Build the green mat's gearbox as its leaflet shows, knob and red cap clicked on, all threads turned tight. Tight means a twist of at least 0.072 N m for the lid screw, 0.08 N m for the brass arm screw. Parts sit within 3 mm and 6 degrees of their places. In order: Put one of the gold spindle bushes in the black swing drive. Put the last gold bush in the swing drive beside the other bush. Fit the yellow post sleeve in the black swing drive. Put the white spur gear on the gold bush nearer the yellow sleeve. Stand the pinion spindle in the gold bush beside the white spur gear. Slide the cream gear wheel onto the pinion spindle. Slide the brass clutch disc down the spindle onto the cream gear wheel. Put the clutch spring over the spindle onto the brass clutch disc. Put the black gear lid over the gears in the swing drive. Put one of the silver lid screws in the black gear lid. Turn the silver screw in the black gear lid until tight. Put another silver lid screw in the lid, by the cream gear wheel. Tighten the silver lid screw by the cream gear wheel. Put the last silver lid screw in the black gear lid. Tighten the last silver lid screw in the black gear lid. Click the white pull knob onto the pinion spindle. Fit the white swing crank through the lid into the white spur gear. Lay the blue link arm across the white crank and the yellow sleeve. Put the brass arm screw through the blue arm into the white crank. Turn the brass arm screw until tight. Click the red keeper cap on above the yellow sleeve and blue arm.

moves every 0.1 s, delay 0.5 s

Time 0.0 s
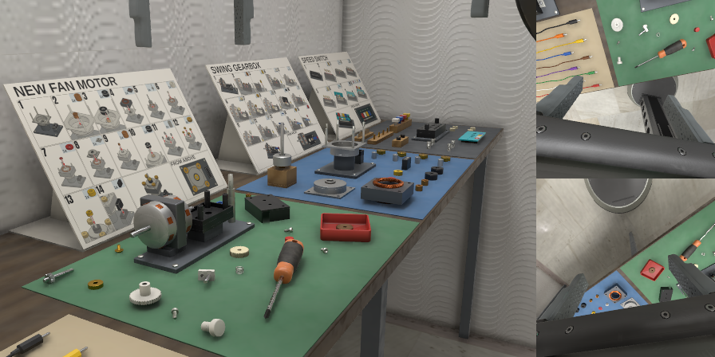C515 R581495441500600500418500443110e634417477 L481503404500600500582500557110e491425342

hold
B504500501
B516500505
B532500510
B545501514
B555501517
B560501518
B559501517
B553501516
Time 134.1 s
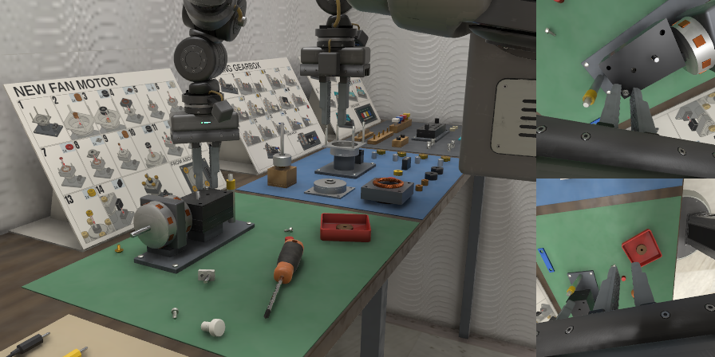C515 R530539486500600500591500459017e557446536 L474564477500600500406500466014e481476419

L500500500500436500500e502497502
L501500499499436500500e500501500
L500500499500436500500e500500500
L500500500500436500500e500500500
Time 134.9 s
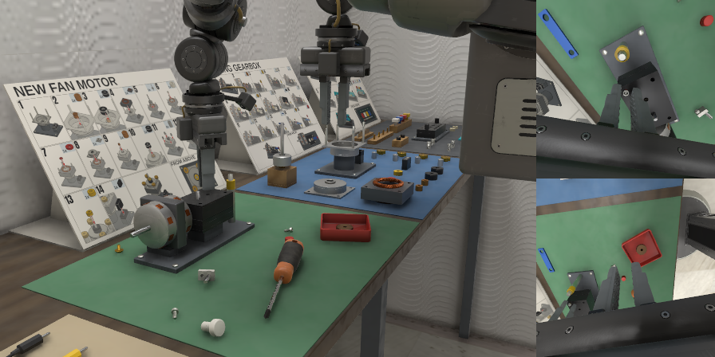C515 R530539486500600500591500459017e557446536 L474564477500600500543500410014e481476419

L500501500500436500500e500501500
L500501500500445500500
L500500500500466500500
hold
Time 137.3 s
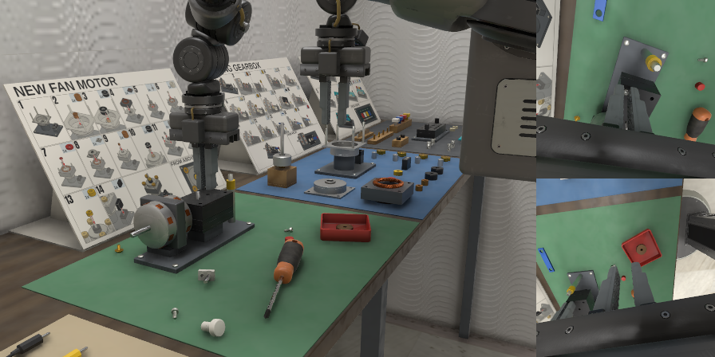C515 R530539486500600500591500459017e557446536 L474565477500600500586500449007e483470420

L501500500500560499500e499501499
L501500500500560499500e500500500
L501500500500560499500e500499499
L501500499500559500500e500498499
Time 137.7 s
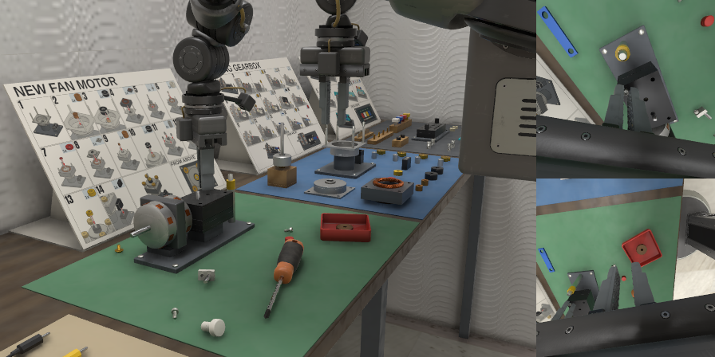C515 R530539486500600500591500459017e557446536 L474565477500600500526500403007e484468421

L501500499500560500500e500499500
L501500499500559500500e500500500
L501500499500560500500e499501499
L501500499500560500500e500500500
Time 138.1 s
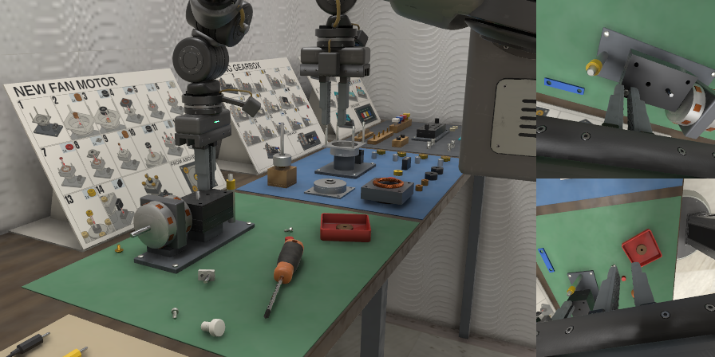C515 R530539486500600500591500459017e557446536 L474565477500600500450500413007e484469421

L500500499500560500500e500500500
L500500499500559500500e500501501
L500500499500559500500e499502500
L500500499500560500500e500501501
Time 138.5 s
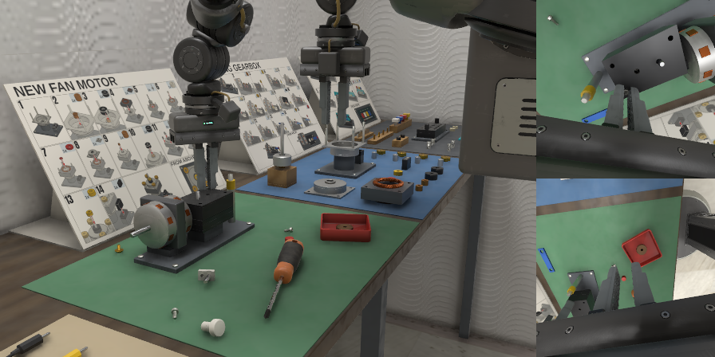C515 R530539487500600500591500459017e557446536 L474565477500600500404500473007e484468421

L500500499500560500500e501500502
L500500499500560500500
L500500499500560500500
L500500499500551500500
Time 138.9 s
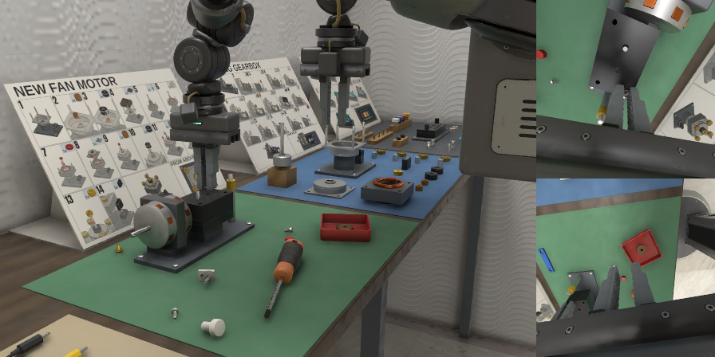C515 R530539487500600500591500459017e557446536 L474565477500600500412500548007e484468421

L499500500499531500500
hold
hold
hold
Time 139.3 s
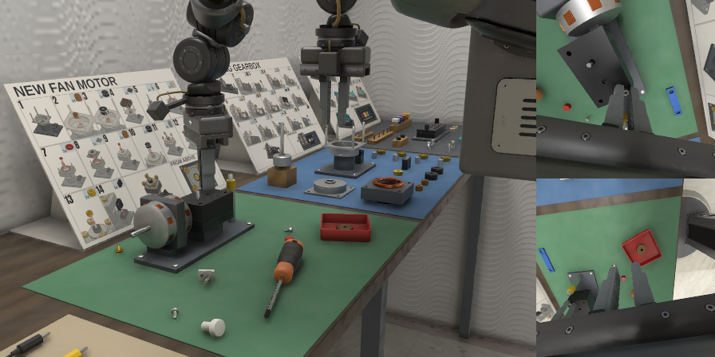C515 R530539486500600500591500459017e557446536 L475565477500600501472500596007e484468421

L499500500501500501510
L499500500501500501507
hold
hold
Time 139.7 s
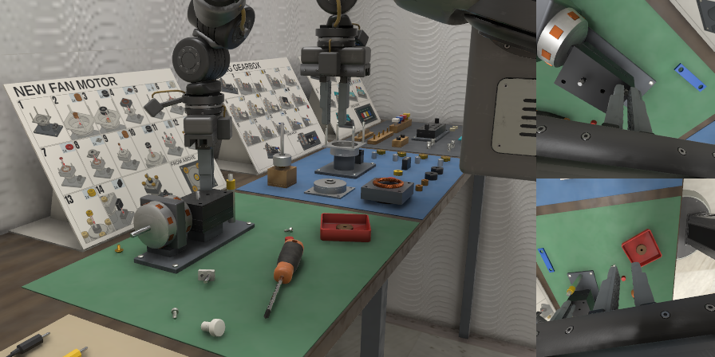C515 R530539486500600500591500459017e557446536 L475565477500600500509500600007e487465422

L501500500500491500500
L501499500500471500500
L501499500500452500500
L500499499500442500500
L500500499500439500500
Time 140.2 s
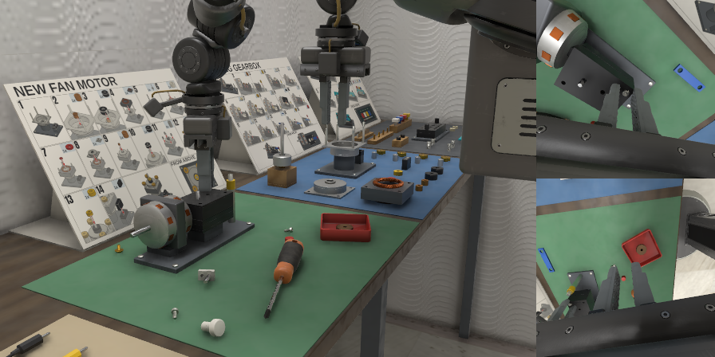C515 R530539486500600500591500459017e557446536 L474565477500600500509500600014e486464422

L500500500500438500500
L500500500500439500500
L500500500500439500500
L500500500500438500500
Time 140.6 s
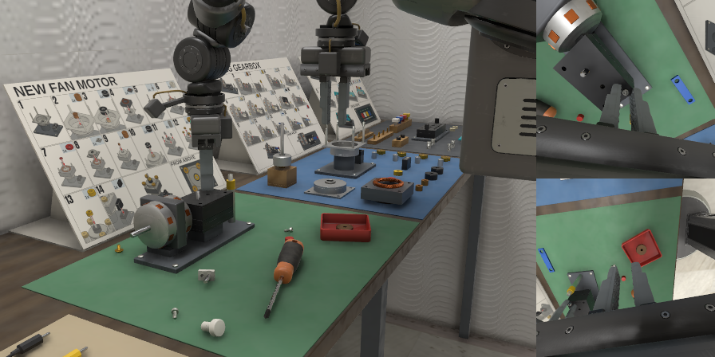C515 R530539486500600500591500459017e557446536 L475565477500600500478500597014e485466421

L500500500500438500500e498510500
L500500499500439500500e499504500
L500500500500439500500e500501500
L500500500500438500500e500500500
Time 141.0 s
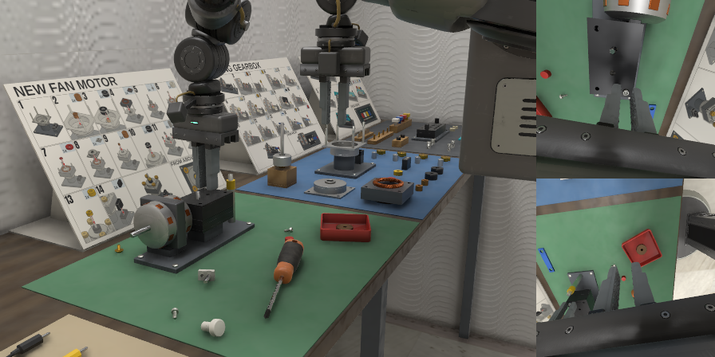C515 R530539486500600500591500459017e557446536 L474564477500600500415500552014e482472420

L500500500500438500500e501499501
L500499500500439500500e500500500
L500500500500439500500e500500500
L500500500500438500500e500501500
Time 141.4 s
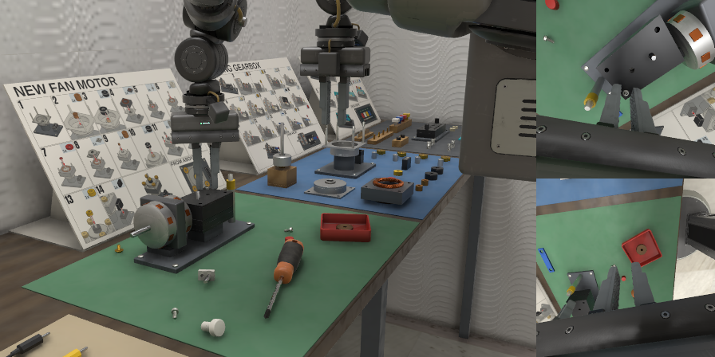C515 R530539486500600500591500459017e557446536 L474565477500600500403500475014e481476419

L500500499500439500500e500499500
L500500499500439500500e500499500
L500500500500439500500e500500500
L500500500500438500500e500501500
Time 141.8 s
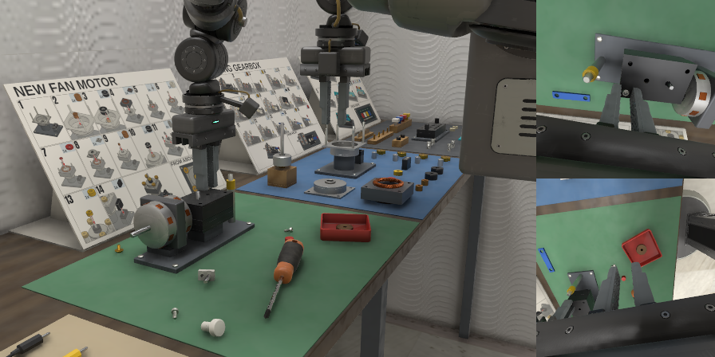C515 R530539486500600500591500459017e557446536 L474564477500600500450500413014e481476419

L500499500500438500500e500501500
L500499500500439500500e501498501
L500500500500439500500e501499501
L501500500500439500500e501499501
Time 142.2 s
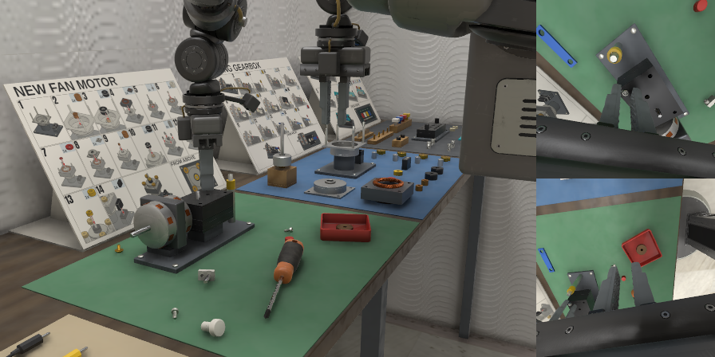C515 R530539486500600500591500459017e557446536 L474565477500600500527500404014e481476419

L500500499500438500500e500500500
L500500500500438500500e500501500
L500500500500439500500e500501500
L500501500500447500500
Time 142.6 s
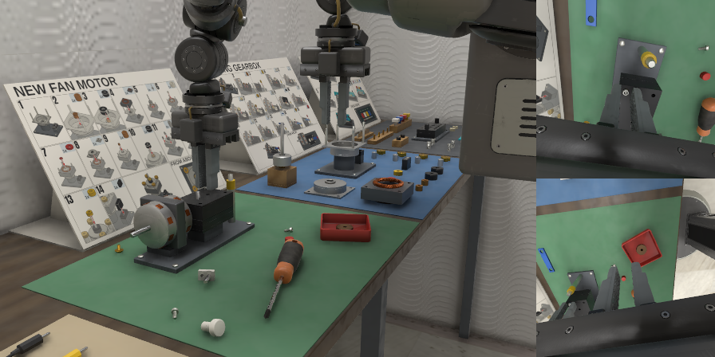C515 R530539486500600500591500459017e557446536 L474564477499600500588501453014e481476419

L500500500500468500500
L500500500500487499500
hold
L501500499500500500486
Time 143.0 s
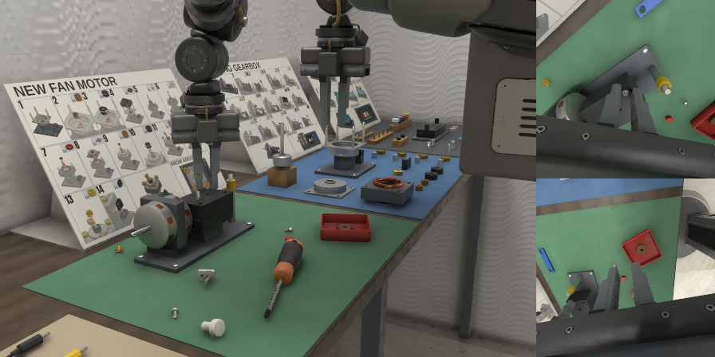C515 R530539486500600500591500459017e557446536 L474565477499600500595501530014e481476419

hold
L500500500
hold
hold
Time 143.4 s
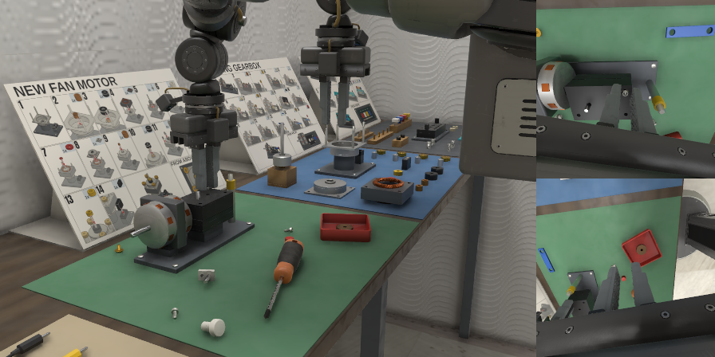C515 R530539486500600500591500459017e557446536 L474565477500600500570500571014e481477419

hold
hold
hold
L500500500500511500500
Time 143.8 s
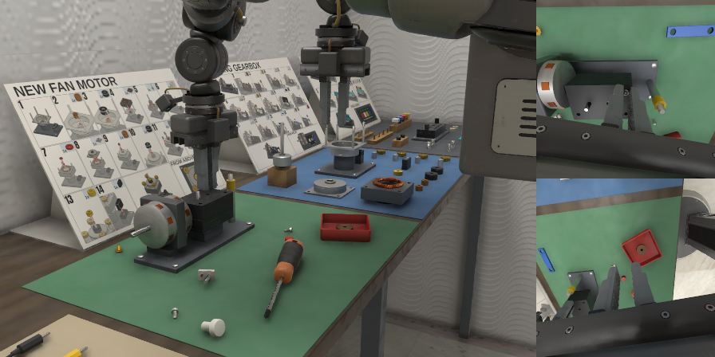C515 R530539486500600500591500459017e557446536 L474565477500600500570500572008e481477419

L500500500500524500500
L500500500500539500500
L500500500501549500500e503487501
L500500500501555500500
L500500500500556500500
L500500500500556500500
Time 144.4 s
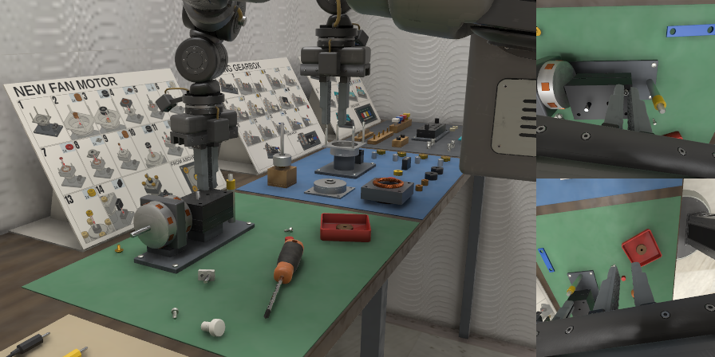C515 R530539486500600500591500459017e557446536 L474565477500600500572500569007e481477419

L500500500500556500500
L500500500500556500500
L500500500500556500500e503495502
L500500500500557500500e501500501
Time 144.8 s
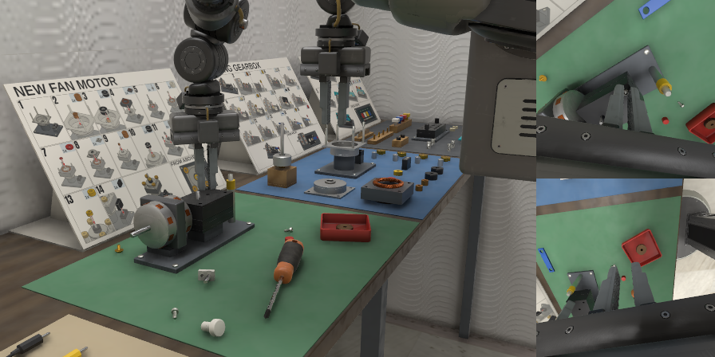C515 R530539486500600500591500459017e557446536 L474565477500600500598500518007e482473419

L500500500500557500500e499503500
L501500500500556500500e500501500
L501500500501556500500e500499500
L501500500501556500500e500499500
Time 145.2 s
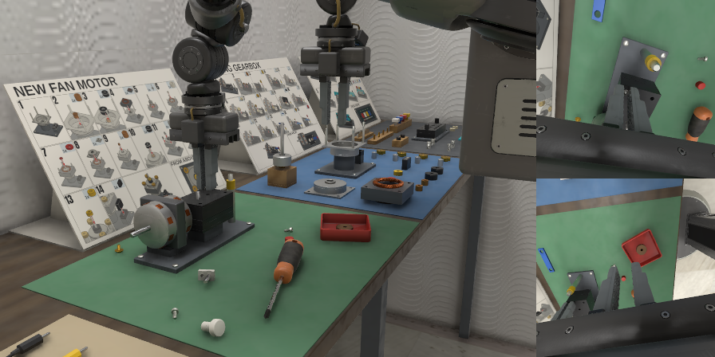C515 R530539486500600500591500459017e557446536 L474565477500600500585500448007e484469420

L501500500500557500500e499501499
L501500500500557500500e499502500
L501500500500556500500
L501500500500552500500e500500500
